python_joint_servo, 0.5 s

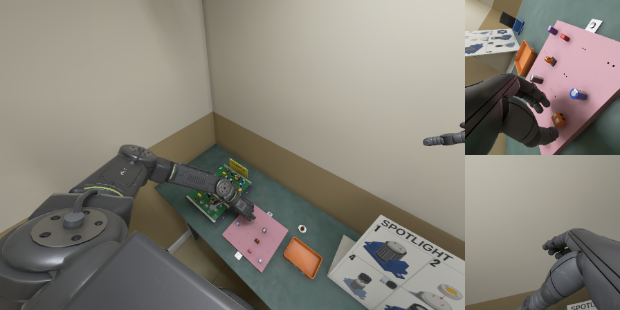R joints 142 62 -113 134 -110 68 -45, 480 -162 582, 46 57 -68, 77 -64 -1, 81, tips 13 -10 103, 18 89 104, 3 90 105, -11 90 102, -24 88 86. L joints 53 47 -101 88 110 -22 -96, 433 149 46, 33 -7 -94, 20 98 0, 28, tips 12 -19 105, 20 -60 106, 5 -60 105, -8 -34 55, -18 -33 50. Torso joints 906. Base. Camera 124 39 757, 60 34 -73, 49 -87 0
right.servo_j([2.478, 1.079, -1.978, 2.344, -1.927, 1.188, -0.790])
right.gripper.move(0.081)
right.move_thumb(0.013, -0.010, 0.103)
right.move_index(0.018, 0.089, 0.104)
right.move_middle(0.003, 0.090, 0.105)
right.move_ring(-0.011, 0.090, 0.102)
right.move_little(-0.024, 0.088, 0.086)
left.servo_j([0.924, 0.827, -1.760, 1.534, 1.914, -0.379, -1.680])
left.gripper.move(0.028)
left.move_thumb(0.012, -0.019, 0.105)
left.move_index(0.020, -0.060, 0.106)
left.move_middle(0.005, -0.060, 0.105)
left.move_ring(-0.008, -0.034, 0.055)
left.move_little(-0.018, -0.033, 0.050)
torso.move(0.906)
base.move(0.000, 0.000, 0.000)

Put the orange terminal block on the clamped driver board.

left.servo_j([0.863, 0.797, -1.715, 1.467, 1.949, -0.388, -1.758])
left.gripper.move(0.016)
left.move_thumb(0.012, -0.025, 0.105)
left.move_index(0.020, -0.052, 0.106)
left.move_middle(0.005, -0.053, 0.105)
